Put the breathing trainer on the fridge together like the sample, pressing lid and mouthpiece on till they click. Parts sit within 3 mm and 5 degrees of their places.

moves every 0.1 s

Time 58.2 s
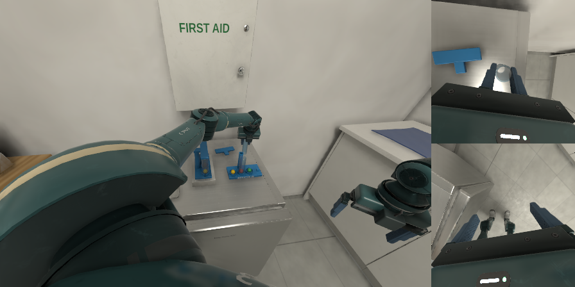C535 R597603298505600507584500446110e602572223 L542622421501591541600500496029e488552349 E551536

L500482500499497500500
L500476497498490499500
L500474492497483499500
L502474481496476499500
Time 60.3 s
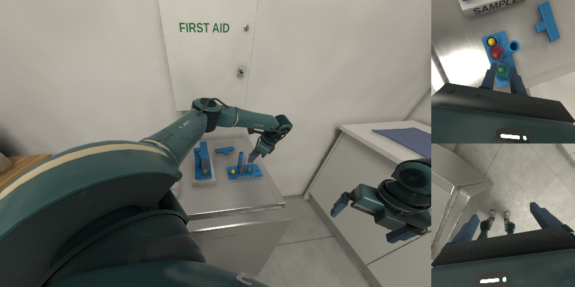C535 R597603298505600507584500446110e602571223 L539615378462591515538500592029e491545349 E551536

L500511500
L500509500
L500506500499500500500
hold
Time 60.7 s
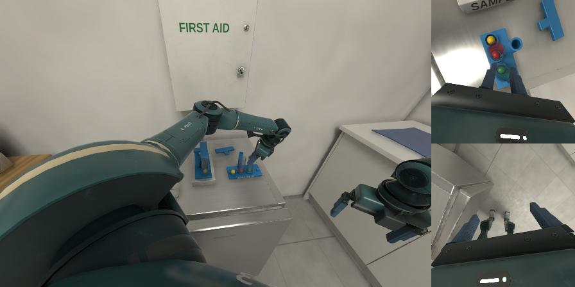C535 R597603298505600507584500446110e602571223 L539618379463591516538500592029e492547349 E551536

hold
hold
L499502499500500500515
L499502499500500500510
hold
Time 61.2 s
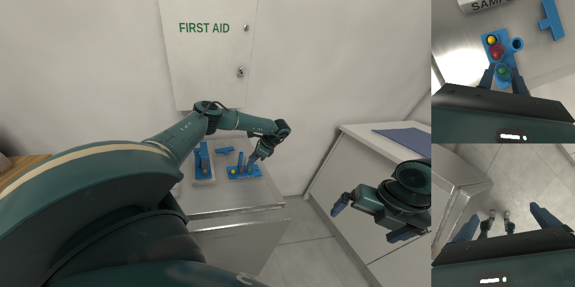C535 R597603298505600507584500446110e602572223 L539619378462591516538500592039e491547348 E551536

hold
hold
hold
L500488500
L500476500
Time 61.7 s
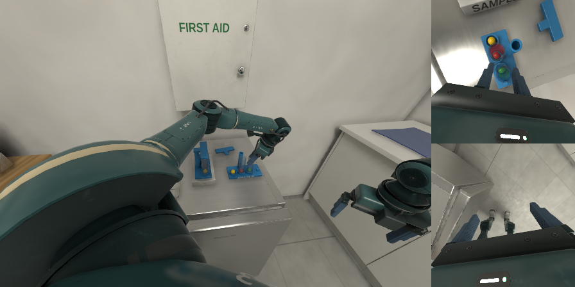C535 R597603298505600507584500446110e602571223 L539616378463591516538500592039e491546349 E551536

L500467501501498499500
L496465502503495498500
L486464504506490495500
L474465506510484491500
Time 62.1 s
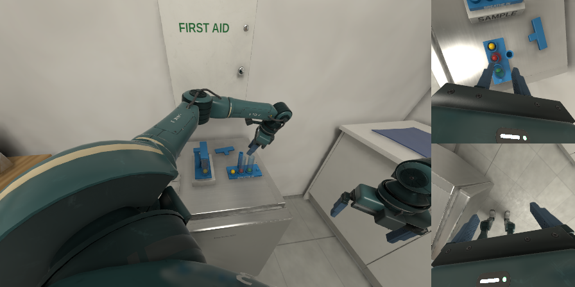C535 R597603298505600507584500446110e602571223 L535601379466592518528492596039e485539350 E551536

L463470509512479489500
L456477510513477488500
L452484511512477487500
L450489511511477486500
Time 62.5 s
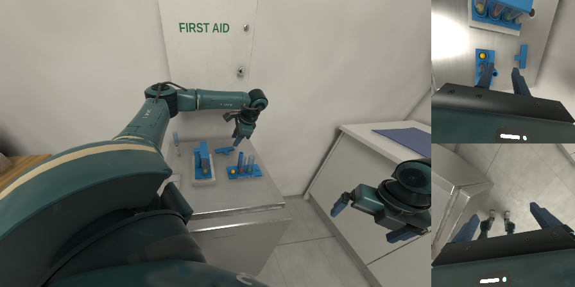C535 R597603298505600507584500446110e602571223 L517592384476594526493471596039e460536352 E551536

L449493512511477486500
L449495512510477486521
L450496512509478485500
L449497512508478485500
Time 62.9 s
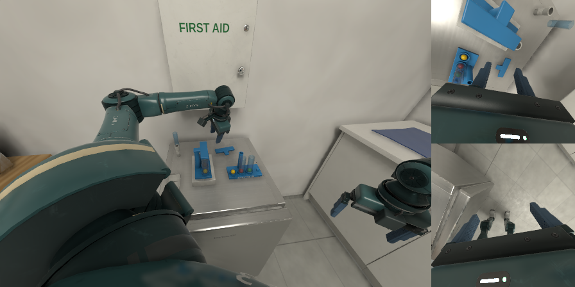C535 R597603298505600507584500446110e602571223 L495590388487593534455464582055e435539345 E551536

L449498512507479485500
L449500512506480485500
L449500513506480486500
L449501514505481486500e464511466
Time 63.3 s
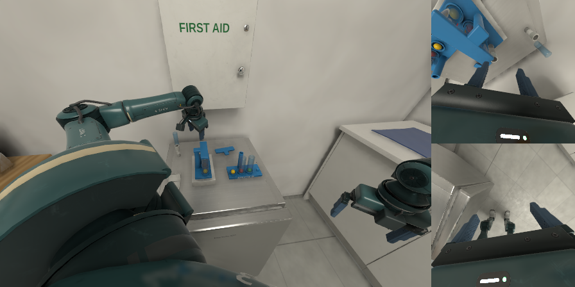C535 R597603298505600507584500446110e602572223 L473589394496592540426470561060e415543332 E551536

L449502514504483486500e470515467
L449505515503485487500e474515468
L450508517503487489500
L452511519502489492500
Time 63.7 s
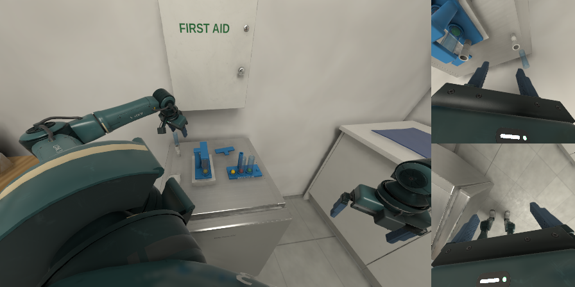C535 R597603298505600507584500446110e602572223 L452592400504590544411483542060e404549319 E551536

L458514526502491493500
L465518533502493494500
L473521540501493494500e509502512
L481522544501493494500
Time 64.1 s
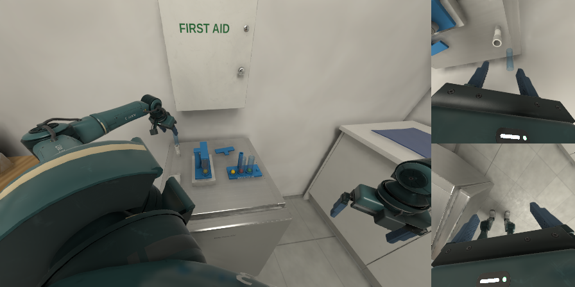C535 R597603298505600507584500446110e602572223 L438600415507588546405491531060e404550319 E551536

L488522547501493494500
L493522547501494494500
L497518542501495495500
L498513534502495496500
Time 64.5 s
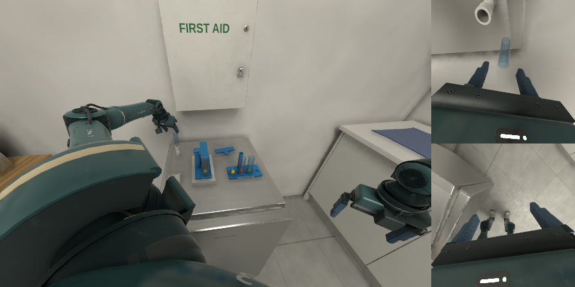C535 R597603298505600507584500446110e602572222 L434609433511587548403499523060e416546333 E551536

L500507520
hold
hold
hold
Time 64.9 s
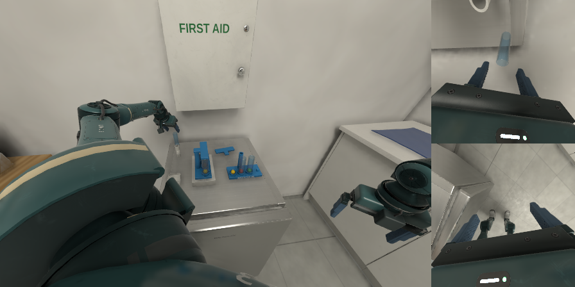C535 R597603298505600507584500446110e602572223 L434610436511587549402500521060e421544337 E551536

hold
hold
L501500500
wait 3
L502510502500500500490
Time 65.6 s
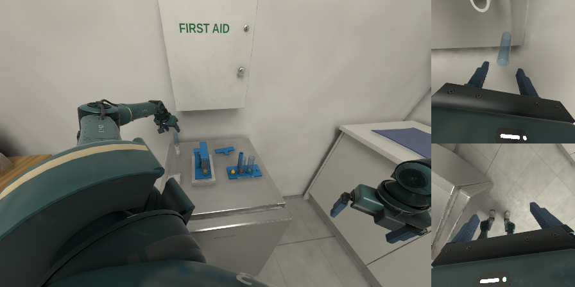C535 R597603298505600507584500446110e602572223 L435611436511587549402500521060e421544337 E551536

L503519505
L503523507
L502522506e519505511
L501518505e516508508
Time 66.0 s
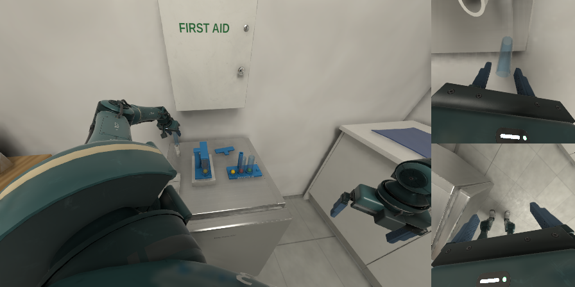C535 R597603298505600507584500446110e602571223 L436620439511587549402500521050e428544342 E551536

L501514504
L500508502
hold
hold
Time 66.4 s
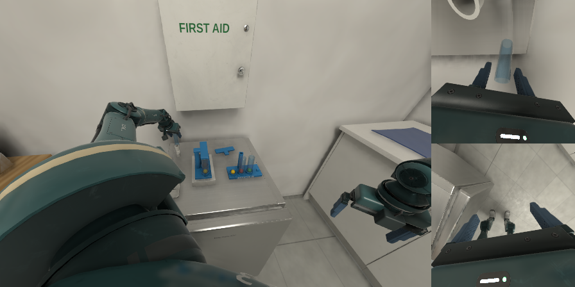C535 R597603298505600507584500446110e602572223 L436623439511587549402500521050e431546343 E551536

L500500500500500500475
L500500500
hold
hold
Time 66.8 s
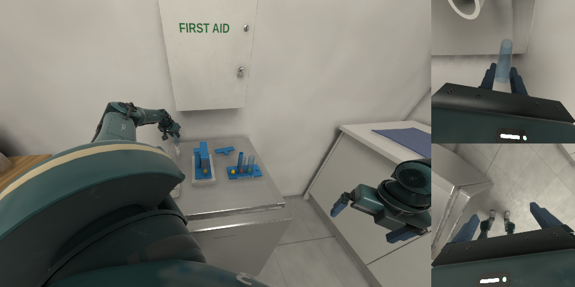C535 R597603298505600507584500446110e602572223 L436622439511587549402500521030e431546343 E551536

hold
hold
L500500500500500500494
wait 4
L500491499499501500500
L500482495499504501500
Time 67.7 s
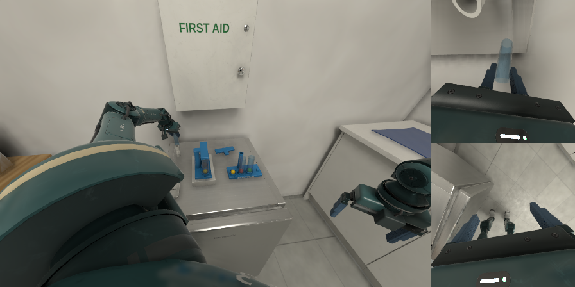C535 R597603298505600507584500446110e602572222 L436620439511587548403500522029e430546343 E551536

L497477480498511502500
L495478464497518502500
L492479453496522501500
L492480448496522501500
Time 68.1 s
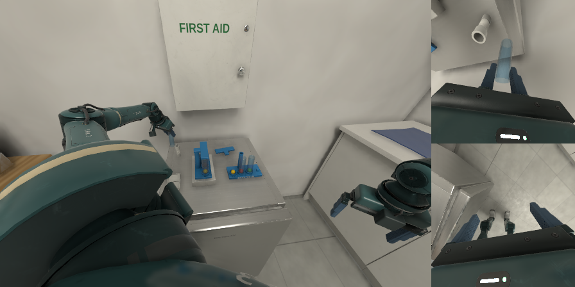C535 R597603298505600507584500446110e602572223 L434611424520589541412499547029e414545331 E551536

L494482446497522501500
L497483445498522500500
L503484444498521500500
L511484445498519500500e479504463
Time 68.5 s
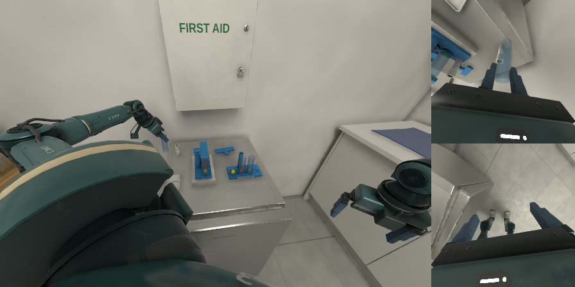C535 R597603298505600507584500446110e602572223 L434603401530590531429499571029e400547313 E551536

L520486447498517499500e484503468
L527488450498516498500e487503470
L533489453499514499500e490500475
L537490455499513499500e493499481
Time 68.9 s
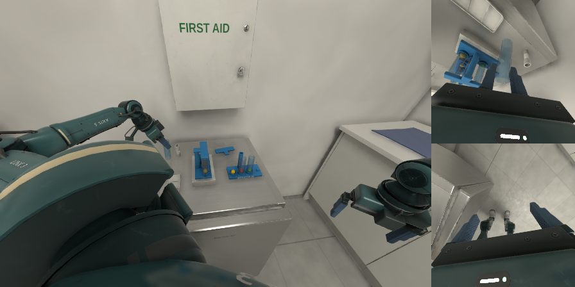C535 R597603298505600507584500446110e602572223 L445598380536590524446500584029e394548300 E551536

L540491458499511498500e495497486
L543493461499510498500e497498492
L545493463500509498500e499498497
L547494465500508499500e501499504
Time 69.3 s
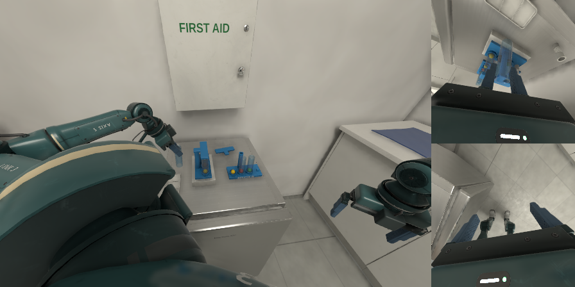C535 R597603298505600507584500446110e602572223 L463595364541589519458500591029e393547296 E551536

L549496468499508499500e504499513
L551498473499508498500e507497522
L553501480500508498500e511495531
L554505486500508498500e519498540
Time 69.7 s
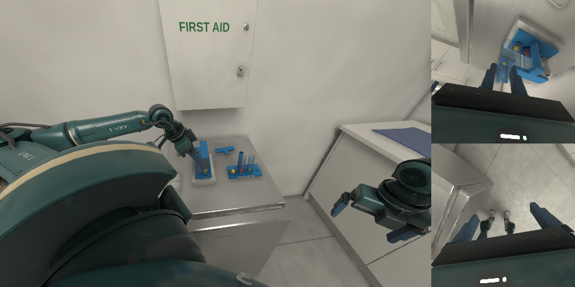C535 R597603298505600507584500446110e602571223 L485594354544589513469501595029e396546305 E551536

L555508497501508498500
L553512507501508498500
L549516517501507498500
L545518525501506498500
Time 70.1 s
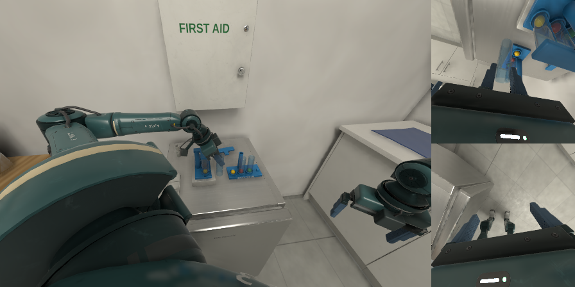C535 R597603298505600507584500446110e602572223 L507600358548587509479501598029e409544326 E551536

L539521532501506499500
L534522537501505499500
L527519536501504499500
L520516530501502499500
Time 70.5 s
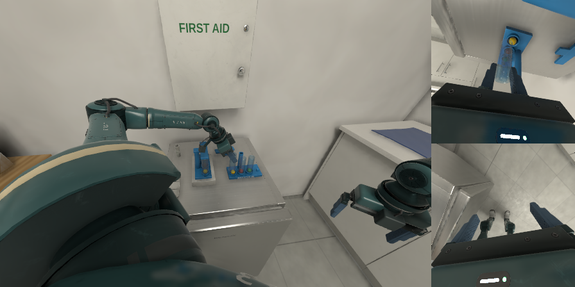C535 R597603298505600507584500446110e602572222 L521609372549587506487501599029e425543340 E551536

L510509518501501499500
L503503508
hold
hold
hold
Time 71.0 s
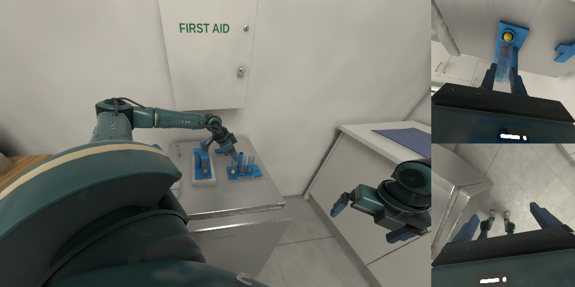C535 R597603298505600507584500446110e602572223 L522610375550586506487500599029e429543342 E551536

hold
L498500500
hold
hold
hold
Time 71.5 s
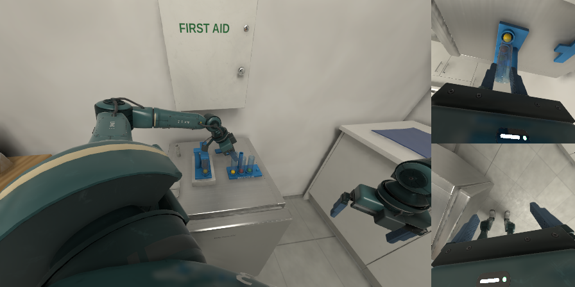C535 R597603298505600507584500446110e602572223 L522610375550586506487500599029e429543342 E551536

L500508500
L500516500
L500517500
L500513500
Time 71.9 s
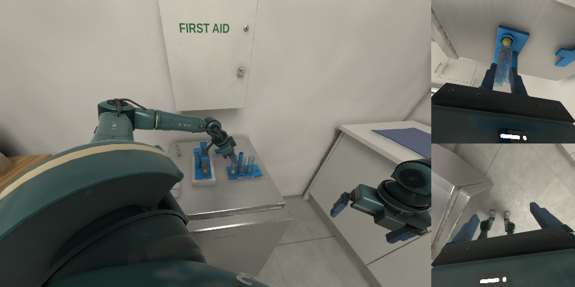C535 R597603298505600507584500446110e602572223 L522615375550586506487500599029e430544343 E551536

L500511499
L500509500
L500506500
hold
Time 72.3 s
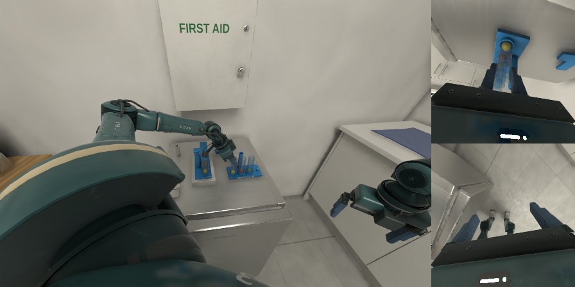C535 R597603298505600507584500446110e602572223 L522618376550586507487500599029e431545343 E551536

hold
L500502500500500500515
L500502500500500500510
L500502500
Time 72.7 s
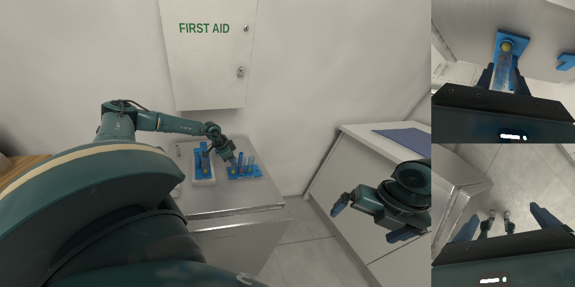C535 R597603298505600507584500446110e602572223 L522619375550586507487500599039e431545343 E551536

hold
hold
hold
L500488500
L500476501
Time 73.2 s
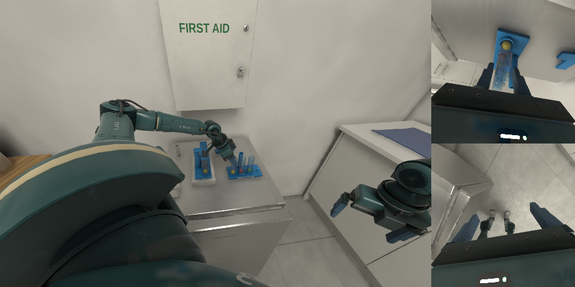C535 R597603298505600507584500446110e602572222 L522616375550586507487500599039e430544343 E551536

L501469503500499500500
L502469508500498500500
L506470522500496500500
Re500500501 L510473537499495500540e518493510
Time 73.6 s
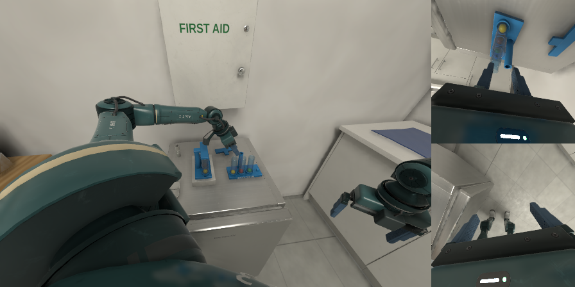C535 R597603298505600507584500446110e602572223 L524602384550586509482501598041e432542344 E551536

L511484546499495500540
L509496549500495500540
L501516544500495501540
L493531538501496501500
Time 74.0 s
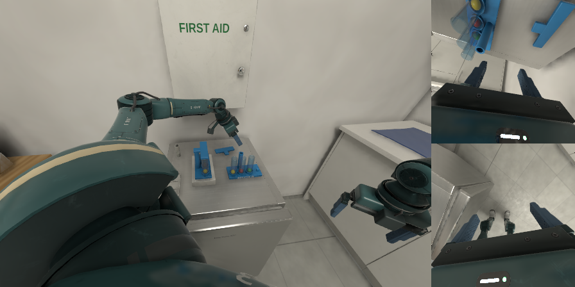C535 R597603298505600507584500446110e602572223 L526604401549587511476501597072e441542348 E551536

L485540533501497500500
L480542530501498500500
L476541529501498500500
L476539527
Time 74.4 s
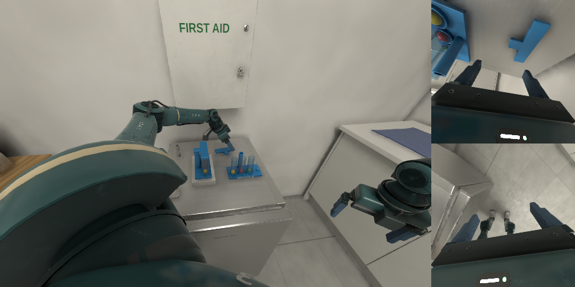C535 R597603298505600507584500446110e602572223 L517621414548587513473501596090e448548350 E551536

L478534523
L482527517500499500500
L490515510
hold
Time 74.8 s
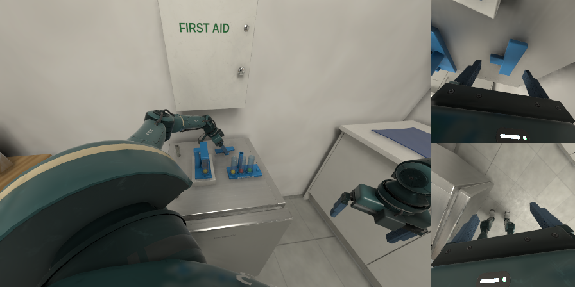C535 R597603298505600507584500446110e602572223 L511630420549586513473501596090e454555350 E551536

hold
hold
L503510500500500501492
L506519500
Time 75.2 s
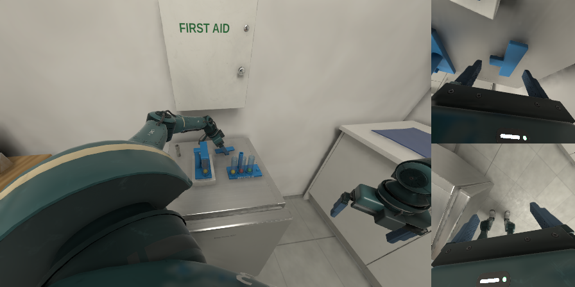C535 R597603298505600507584500446110e602572223 L512633420548587513473501596084e455556350 E551536

L508521501500500500500
L506515502
L503508501
L501503500
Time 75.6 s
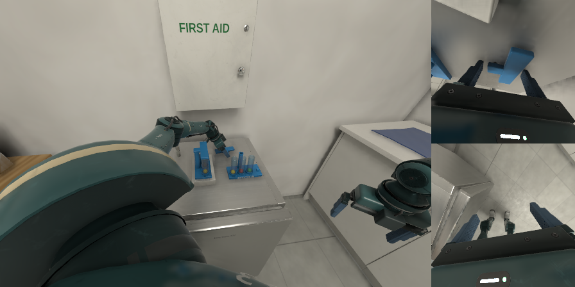C535 R597603298505600507584500446110e602572223 L514638420548587513472501596082e460560350 E551536

hold
L500500500500500500472
hold
hold
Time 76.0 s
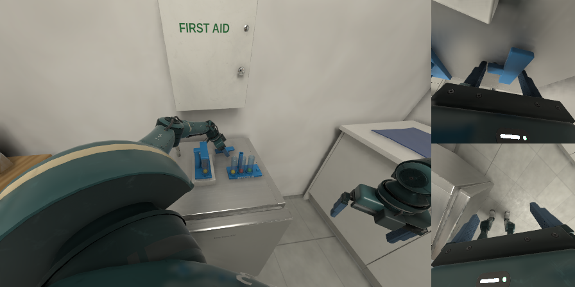C535 R597603298505600507584500446110e602572223 L514638420548587513472501596064e461560350 E551536

hold
hold
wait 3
L497492499500499500500
L494485497498496501500
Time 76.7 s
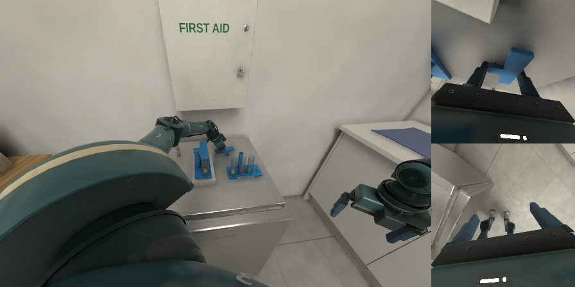C535 R597603298505600507584500446110e602572223 L514637420548587513472501596063e459559350 E551536

L493483495494490502500
L496485492490484504500
L499486490487477506500
L501487488486472507500e501478503
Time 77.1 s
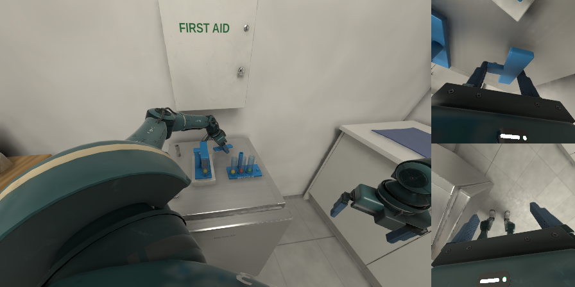C535 R597603298505600507584500446110e602572223 L512631417540591512451510587063e454552351 E551536

L501487487486469507500e502479502
L502487486487468507500
L502488486488468508500
L502488487489467509500
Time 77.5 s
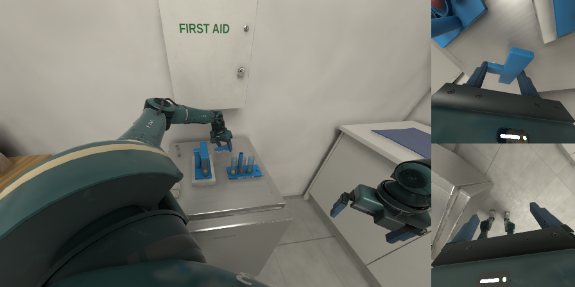C535 R597603298505600507584500446110e602572223 L513626411525596509417516553063e456545352 E551536

L502487487491467509500
L502486486492467509500
L502486486494466509500
L502486487495466509500
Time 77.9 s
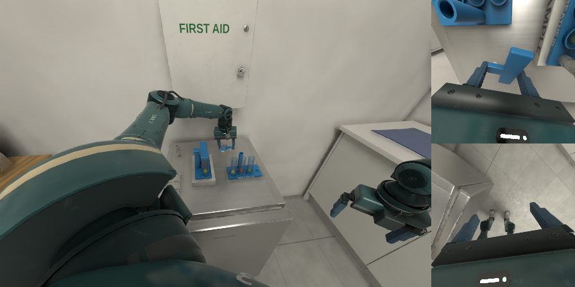C535 R597603298505600507584500446110e602572223 L513620406508600506400507506063e459540352 E551536

L502485487497466509500
L502485486498466510500
L501485486499466510500
L502485486500466510500
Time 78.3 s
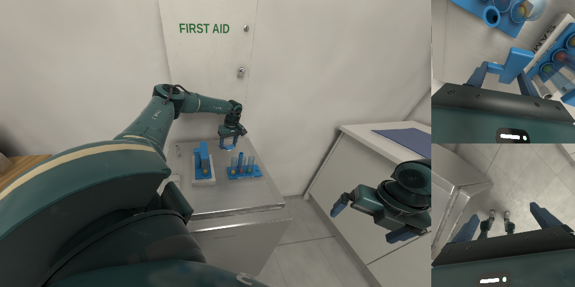C535 R597603298505600507584500446110e602572223 L514614400491600503410493457063e464536352 E551536

L503485487502466511500
L503485487503467511500
L505486486505467511500e517498499
L506488484506467512500e518503499
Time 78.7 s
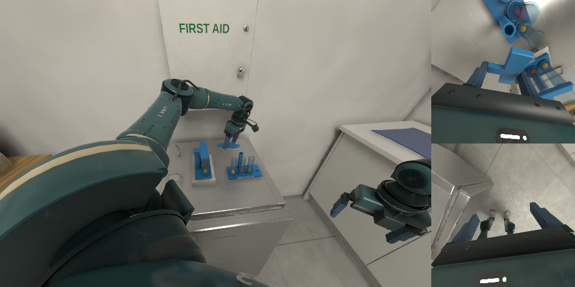C535 R597603298505600507584500446110e602572223 L515607394475597499442485420063e471533352 E551536

L509490483507468512500
L513492482509469512500
L517495480510470512500
L520499479510472511500
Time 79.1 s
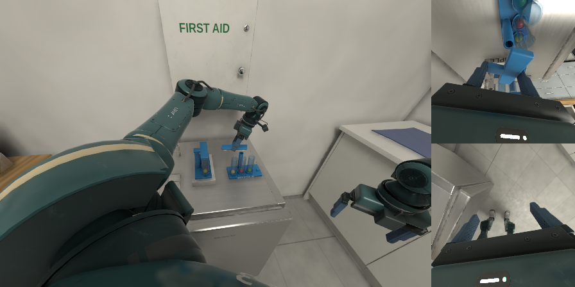C535 R597603298505600507584500446110e602572223 L522603385457590495492491401063e486534350 E551536

L521503481508477509500
L520505484507484507500
L512504490504491504500
hold
